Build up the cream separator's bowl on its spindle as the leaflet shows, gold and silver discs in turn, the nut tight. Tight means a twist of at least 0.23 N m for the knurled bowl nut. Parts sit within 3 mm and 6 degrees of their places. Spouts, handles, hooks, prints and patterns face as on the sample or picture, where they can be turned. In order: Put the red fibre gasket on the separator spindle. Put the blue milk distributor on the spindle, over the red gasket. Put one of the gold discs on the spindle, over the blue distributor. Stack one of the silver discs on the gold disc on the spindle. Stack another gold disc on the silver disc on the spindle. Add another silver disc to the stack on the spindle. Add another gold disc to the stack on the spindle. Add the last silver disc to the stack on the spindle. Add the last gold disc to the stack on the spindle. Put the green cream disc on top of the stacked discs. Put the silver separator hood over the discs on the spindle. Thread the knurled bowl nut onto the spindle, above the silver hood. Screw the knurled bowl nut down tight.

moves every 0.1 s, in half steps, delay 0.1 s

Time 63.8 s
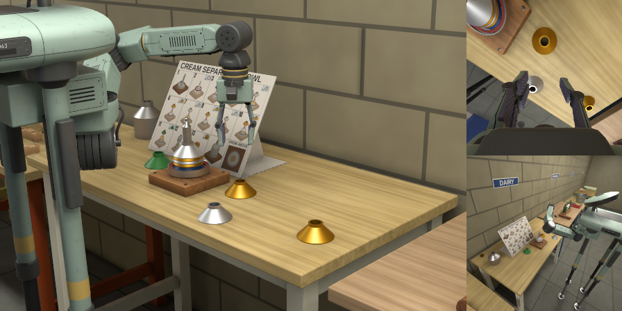C518 R502616652499600500599501489058e421568689

R569538419e610530497
R569540419e608524488
R571540419
R569538419
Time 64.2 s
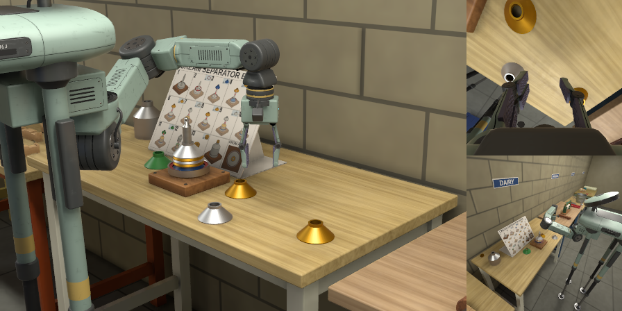C518 R517625635499600500599501489058e444571688

R569536419
R569538417
R569536417
R567536421
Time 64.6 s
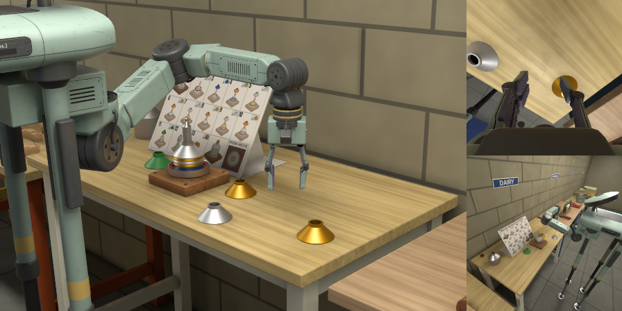C518 R531633618499600500599501489058e465573679

R559530433
R544522450
R525512473
hold
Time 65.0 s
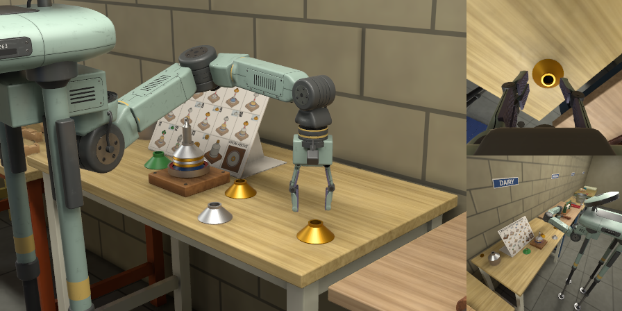C518 R543639603499600501599501489058e481575669

hold
hold
hold
hold
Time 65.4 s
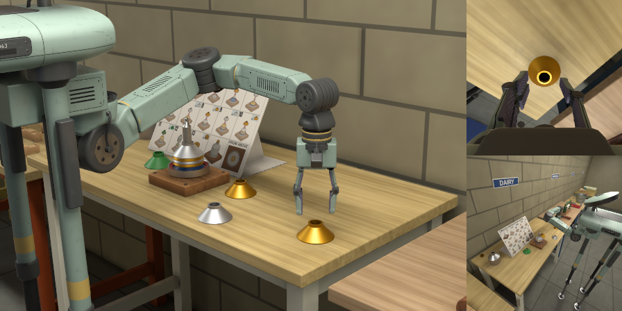C518 R544639602500600500599500489058e482576668

R500512498500500500490
R500524496500500500485
R500532496
R500528498
R500520500
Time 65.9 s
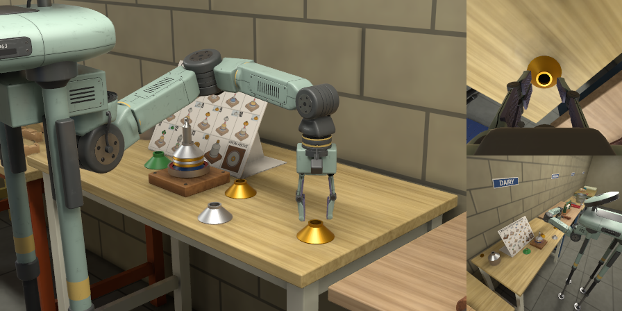C518 R544643602500600500599500489043e483578668

R500514500
hold
hold
hold
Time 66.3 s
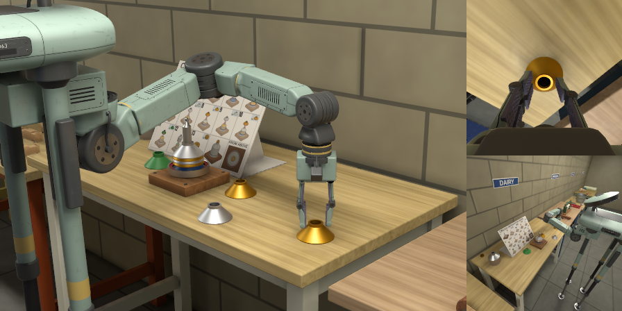C518 R544647602500600500599500489043e483579668

R500500502500500500477
hold
R500500500
hold
hold
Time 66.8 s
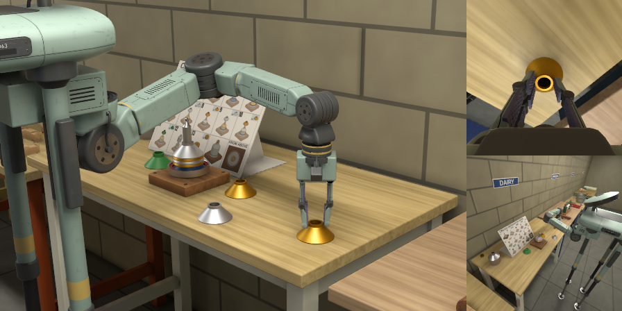C518 R544647602500600500599500489032e483579668

hold
hold
hold
hold
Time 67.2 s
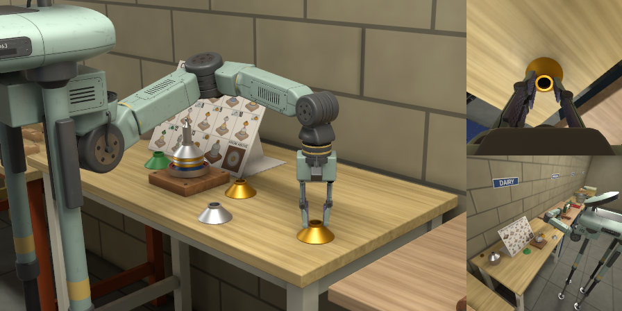C518 R544647602500600500599500489031e483579668

hold
hold
hold
R489478512
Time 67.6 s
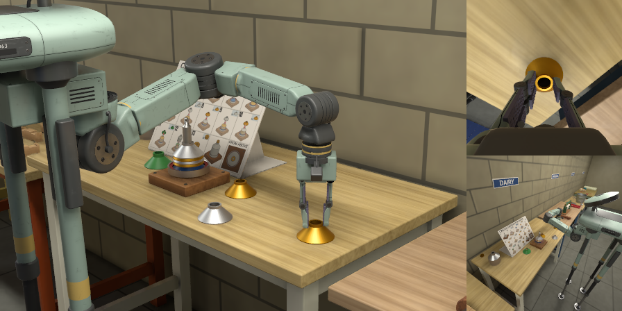C518 R544647602500600500599500489031e483579668

R477456529
R460440548
R449434562
R441434573
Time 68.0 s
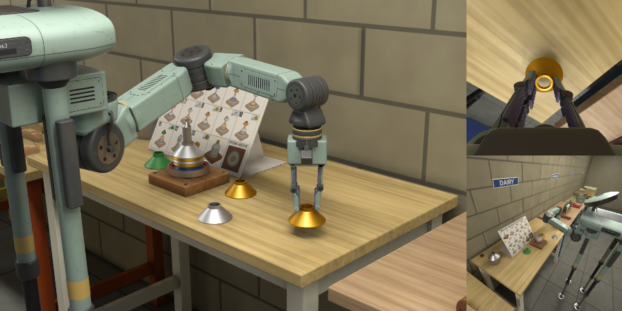C518 R538637609501600500599500489031e477575672

R439438575
R437442575
R435442577
R437446577
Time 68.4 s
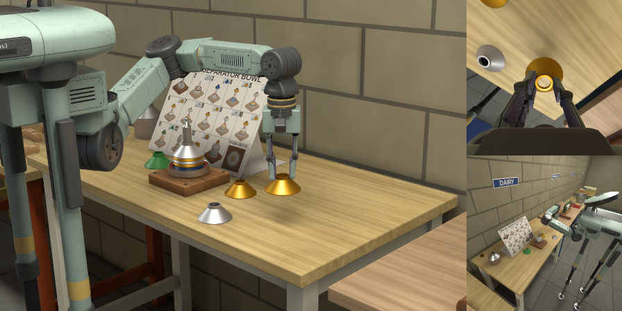C518 R525624624501600500599499489031e458570682

R437448579
R435452579
R433454581
R431456583
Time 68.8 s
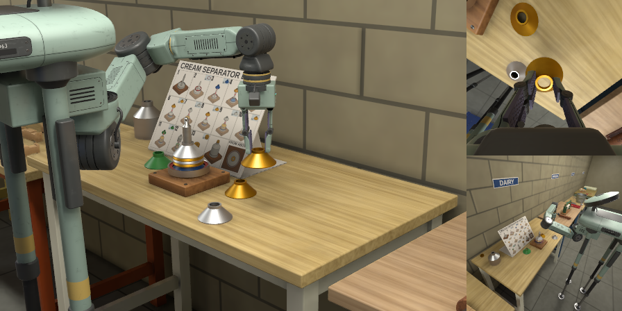C518 R512614640501600500599499489031e439569688

R431458583
R431462583
R431464583e414506500
R431468585e405486486
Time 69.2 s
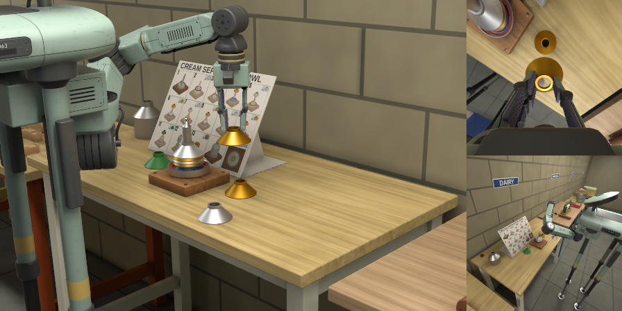C518 R496604660501600500599499489031e415571690

R429470585e407488482
R428474587e411488476
R430480587e417488471
R431488585e427494473
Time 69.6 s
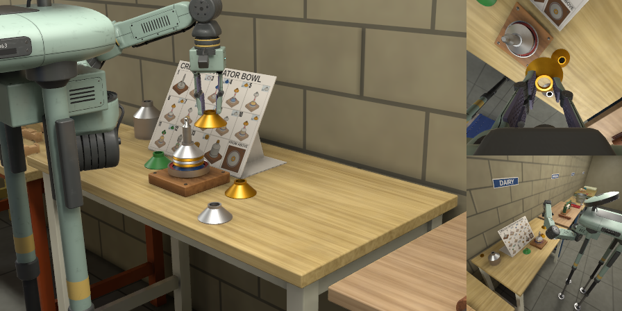C518 R481599678500600500599500489031e396569685

R431492583e433490469
R441498573e445494474
R456500552e465502485
R475502529e482506495
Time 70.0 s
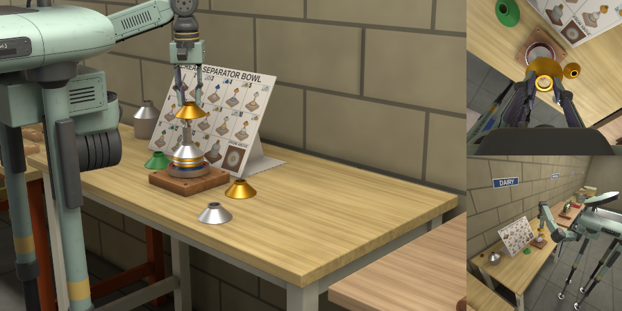C518 R469598691500600500599500489031e386568681

R492502510e496502498
hold
hold
R500522500
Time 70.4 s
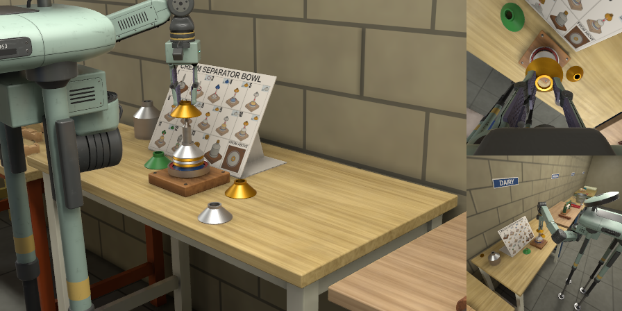C518 R467598694500600500599500489031e384569680

R500546500
R500562500
R502560500
R500548500
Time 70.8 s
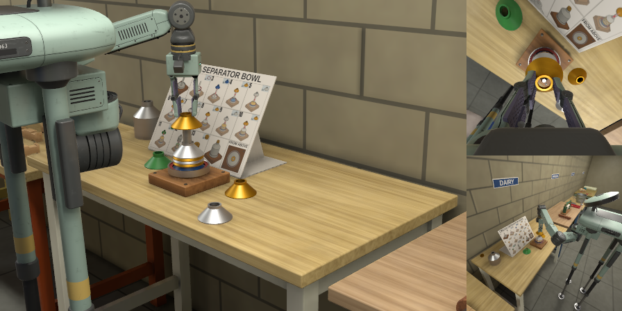C518 R467608694500600500599500489031e383573681

R500536500e490514500
R500534500e490496492
R500538500e490484488
R500542500e490494492
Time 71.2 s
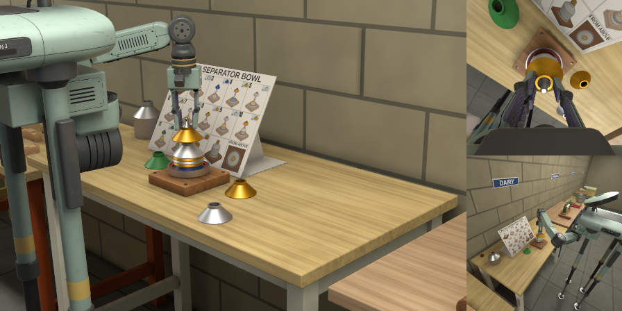C518 R468616694500600500599500489031e381576681

R500540500e492508498
R500530500
R500518500500500500515
hold
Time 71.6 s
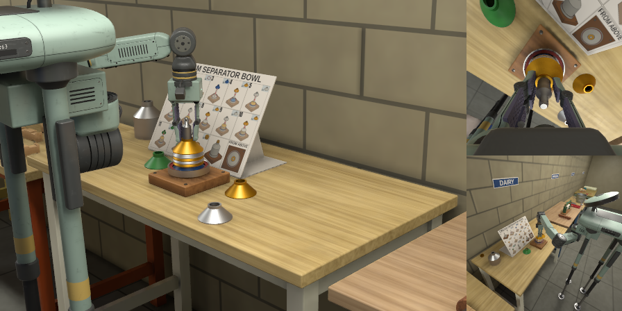C518 R468623694500600500599500489031e379576681

hold
hold
hold
hold
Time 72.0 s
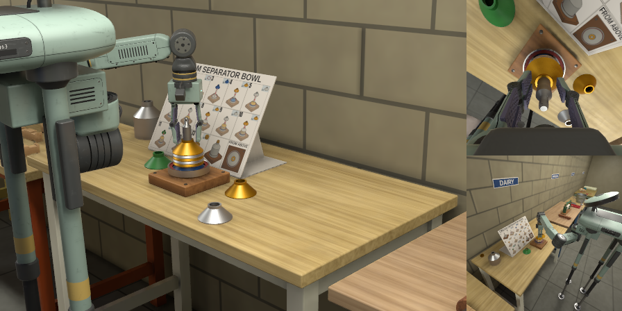C518 R467624694500600500599500489046e379576681

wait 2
R500476500500500500512
R500448498
R502422494
R505412484
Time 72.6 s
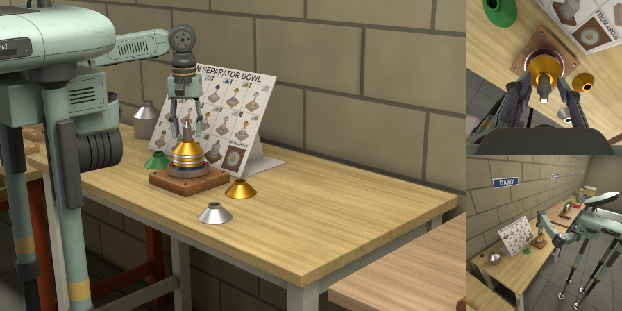C518 R467619694500600500599500489052e380574680

R518422457
R529442433
R539462416e538476508
R544474408e547488518
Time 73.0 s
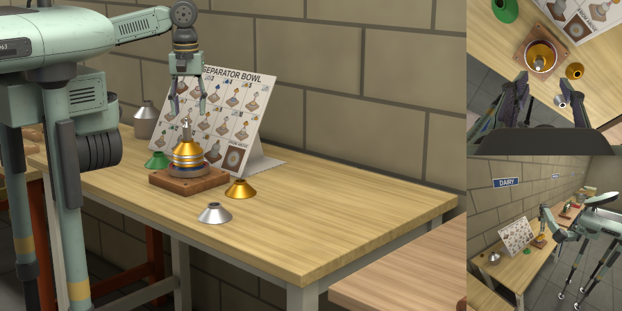C518 R471603686500600500599500489058e384566679

R546484406e551482514
R548490406e552468504
R548494406e562478509
R548496406e573492517
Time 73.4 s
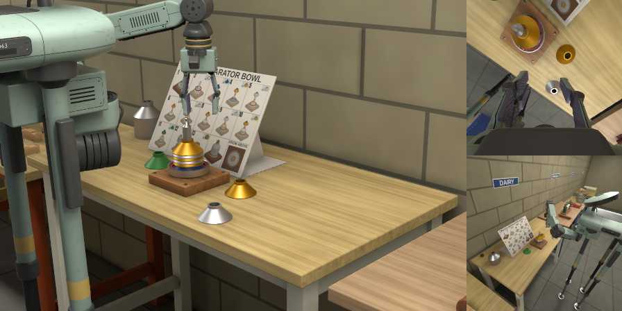C518 R480599666500600501599500489058e394561681

R548498410e583502521
R548498408e589498516
R548498408e595500512
R548500406e602502508
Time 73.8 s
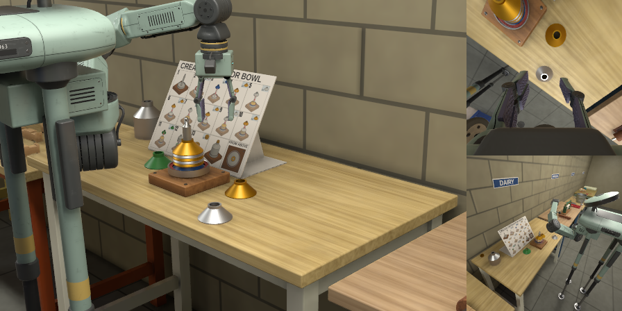C518 R490598647499600501599501489058e411559684

R546500408e610510503
R544500412e600502494
R537500426e586502488
R528500445e568508491
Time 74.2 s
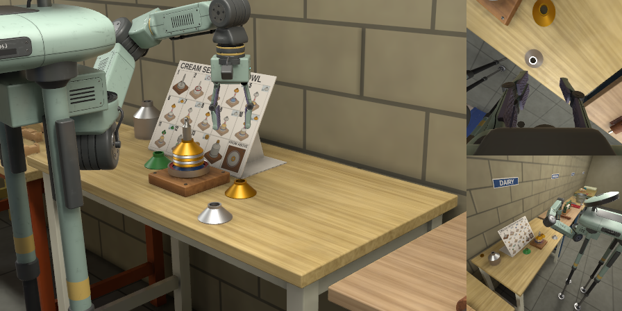C518 R500598628499600501599501489058e433559684

R515500471e542514498
R506502490e514508501
hold
hold
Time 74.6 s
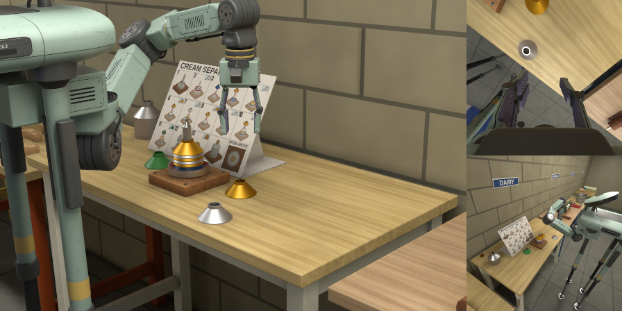C518 R504598620500600500599500489058e443561683

hold
B500502500
B500506500
B501511500
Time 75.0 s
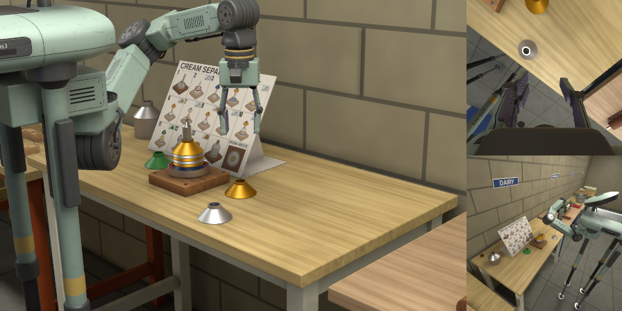C518 R503598621500600500599500489058e443561683

B501515500
B502519500
B502522500
B502526500
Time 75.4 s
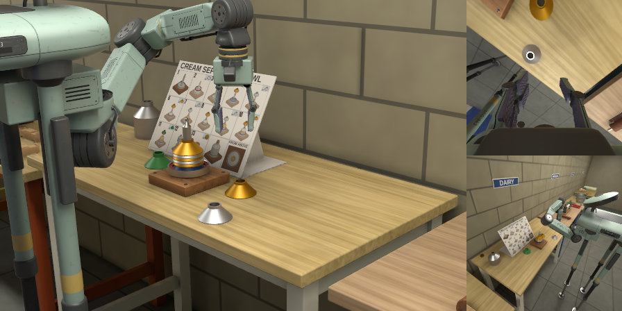C518 R500598626500600500599500489058e440561688

B502530500
B503533500
B504536500
B504538500
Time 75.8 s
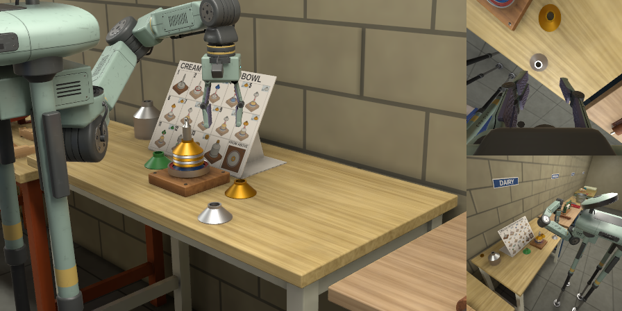C518 R492598637500600500599500489058e433561698

B503540500
B503543500
B504545500
B504545500
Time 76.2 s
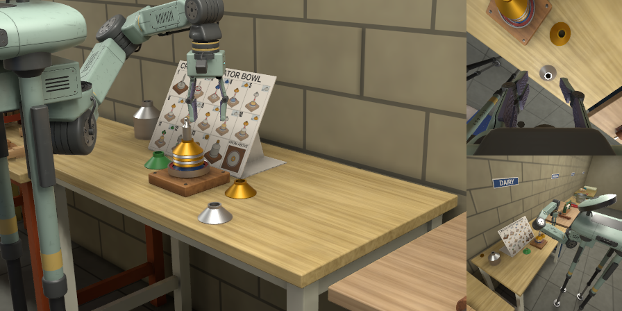C518 R483598651500600500599500489058e424561712

B504545499
B504546499
B504545500
B504545500
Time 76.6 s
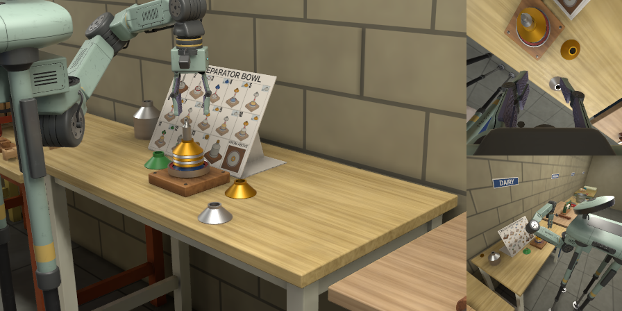C518 R472598667500600500599500489058e413561728

B504544500
B504543500
B503541500
B503539500
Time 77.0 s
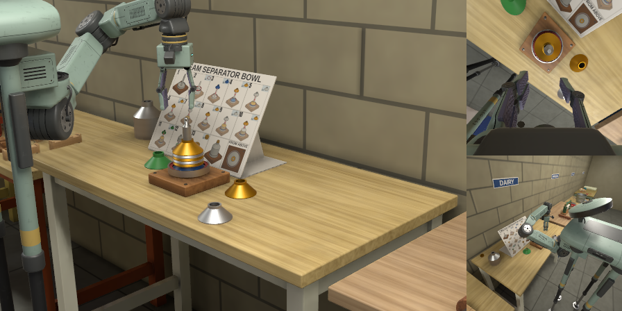C518 R462598683500600500599500489058e403561743

B503537500
B503533500
B503530500
B503527500
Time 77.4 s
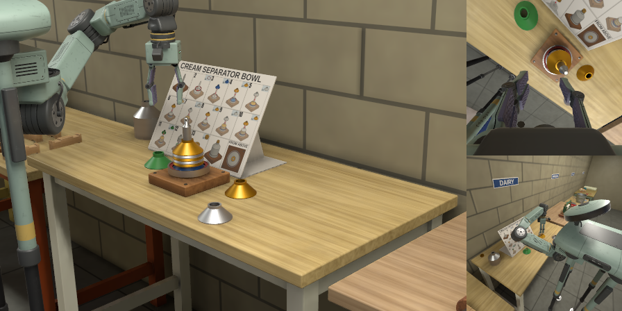C518 R454598695500600500599500489058e394561756

B502524500
B501520500
B501516500
B501512500
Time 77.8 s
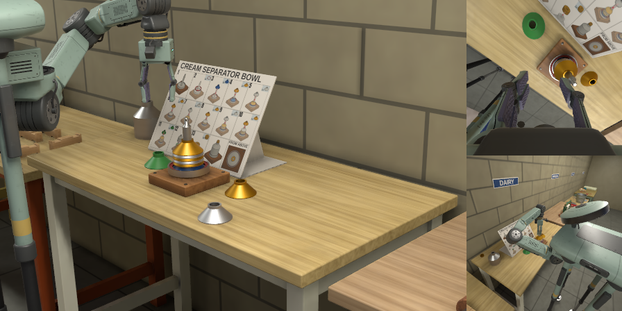C518 R449598703500600500599500489058e389561765

B501507500
hold
hold
hold
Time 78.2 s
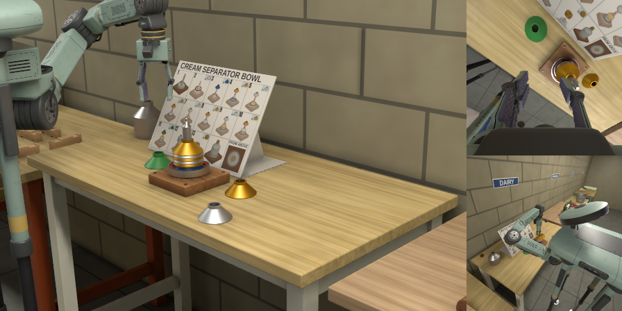C518 R447598705500600500599500489058e387561768

hold
hold
R513504475
R528508449e559500482
R541514424e589506470
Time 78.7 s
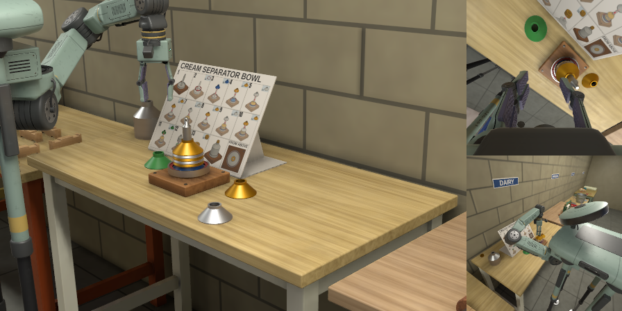C518 R448599704500600500599500489058e388560767

R548520414e594504460
R550526406e606516452
R550532404e602518446
R550538408e586510442
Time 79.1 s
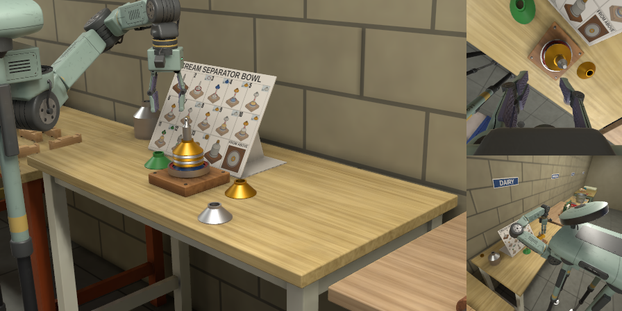C518 R458602686499600500599501489058e408561759

R550544410e586522440
R548548412e588540440
R548554412e579538437
R547558416
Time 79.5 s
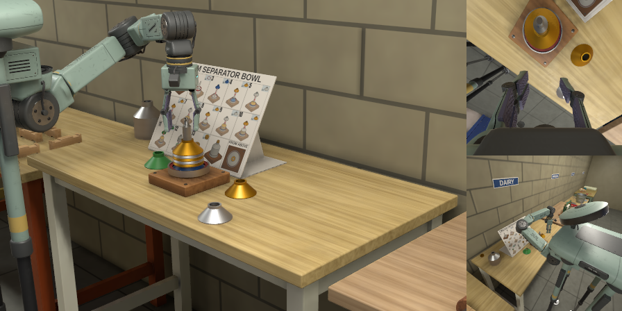C518 R468611667499600501599501489058e427566746

R545558418
R545562418
R545566418
R543566422
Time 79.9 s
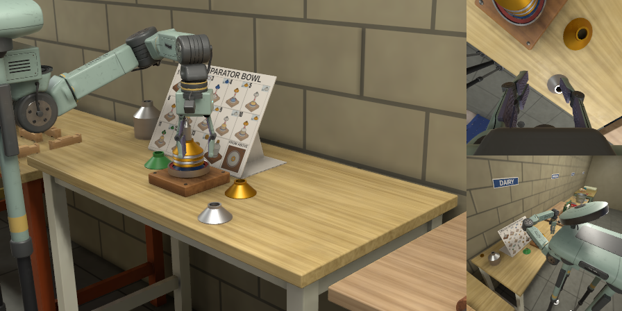C518 R477623650499600501599501489058e440572731

R541564426
R535554438
R526540455
R515524473
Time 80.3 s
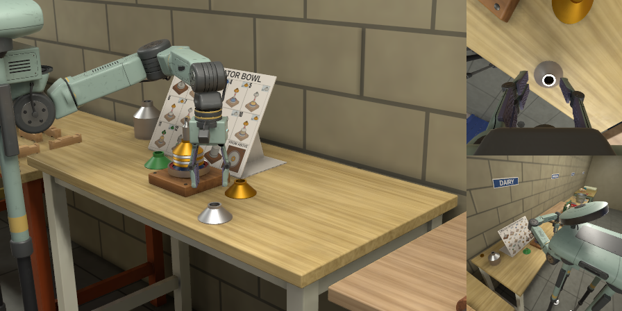C518 R485636635499600501599501489058e449578717

hold
hold
R500498502
hold
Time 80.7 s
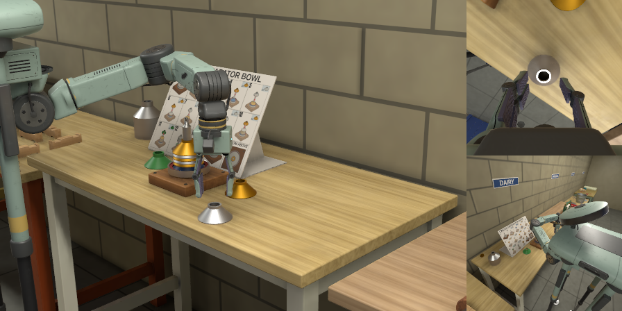C518 R487639632500600500599500489058e450580714

hold
R500512500500500500490
R498524500500500500485
R498532500
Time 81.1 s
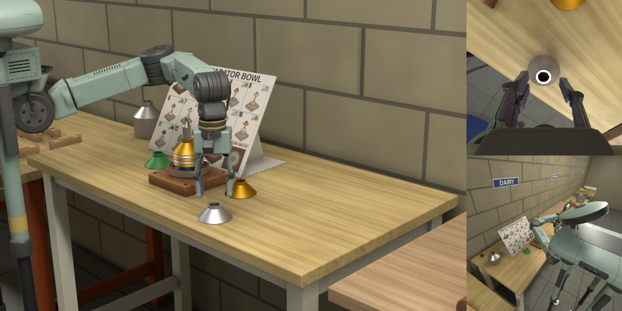C518 R487641632500600500599500489054e450580714

R498530500
R500522500
R500514500
hold
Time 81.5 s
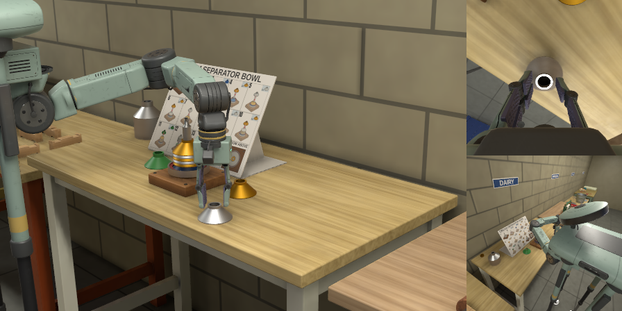C518 R487646632500600500599500489043e451583714

hold
R500500500500500500477
hold
hold
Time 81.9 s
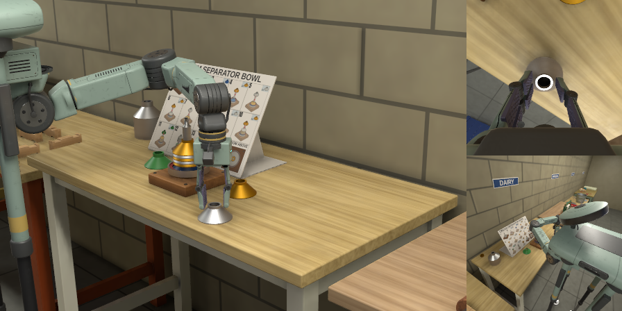C518 R487647632500600500599500489040e451583714

hold
hold
hold
hold
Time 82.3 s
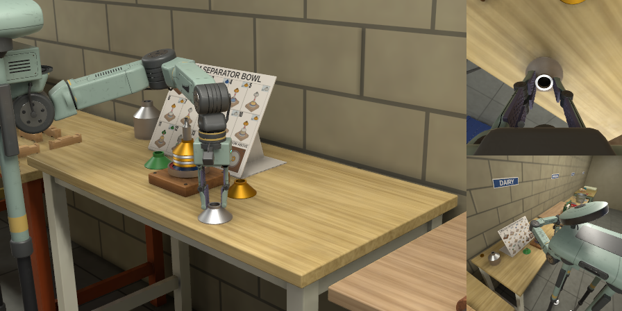C518 R487647632500600500599500489031e451583714

hold
hold
hold
R498476506
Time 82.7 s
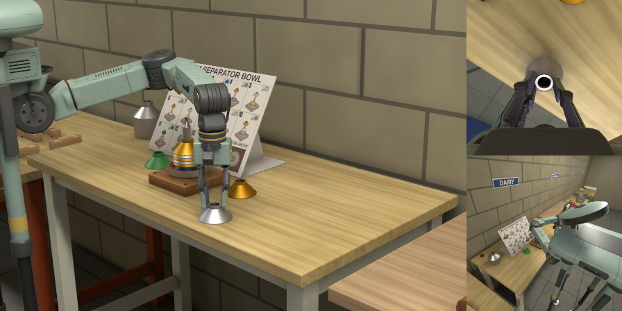C518 R487647632500600500599500489031e451583714

R497448514
R491422526
R488414537
R486410545500500500500
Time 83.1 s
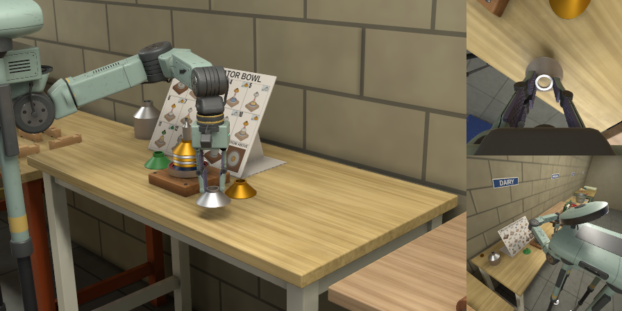C518 R486635636500600500599500489031e449579717

R484412553
R482416559
R479420565
R477428571
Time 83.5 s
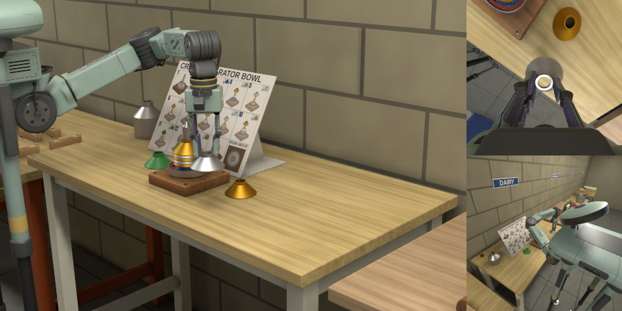C518 R482617647501600500599499489031e442570726

R477434575
R475442581
R474452587
R472462593
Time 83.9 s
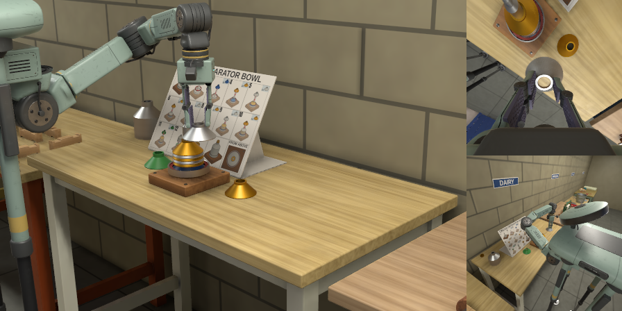C518 R477603663501600500599499489031e433564737

R470470593
R470482597
R470490595
R475500579
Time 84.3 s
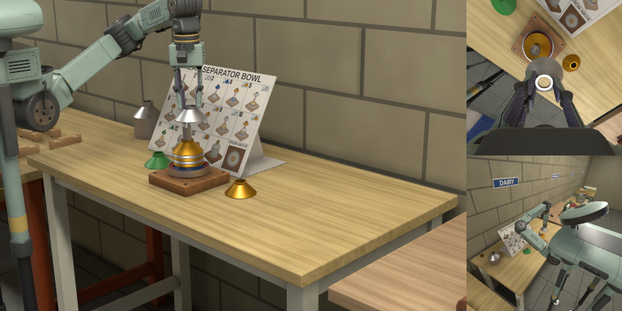C518 R471598683501600500599499489031e421564751

R482504559
R491504532
R497502512
hold
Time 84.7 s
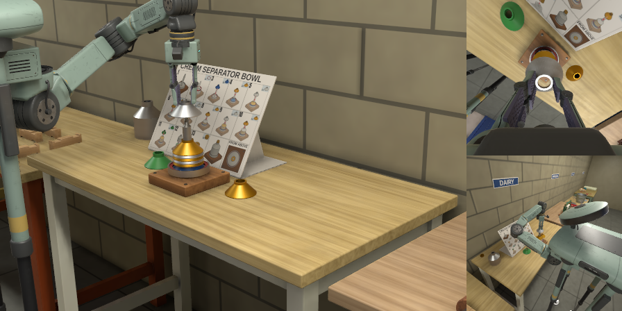C518 R467598693500600500599500489031e413567759

hold
R500528500
R502556502
R502568502
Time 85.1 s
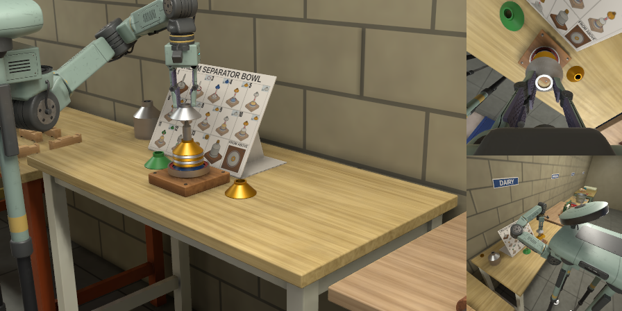C518 R467602693500600500599500489031e413568759

R500560500
R498548500
R500540500
R500538500
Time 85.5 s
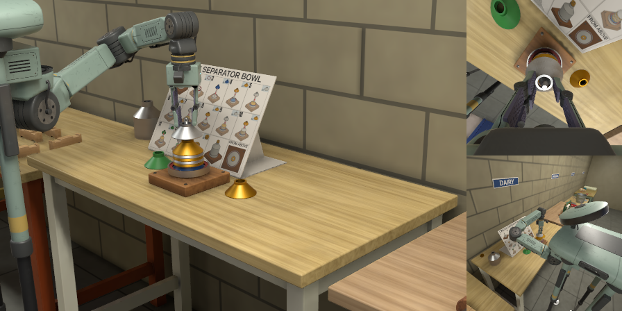C518 R467614693500600500599500489031e413574762

R500544500
R500534500
R500522500500500500515
hold
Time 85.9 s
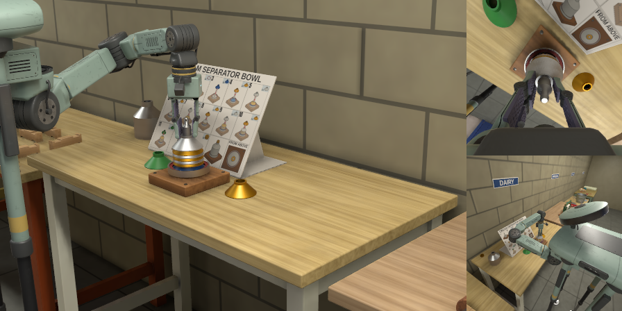C518 R467621693500600500599500489031e413578763

hold
hold
hold
R500500500
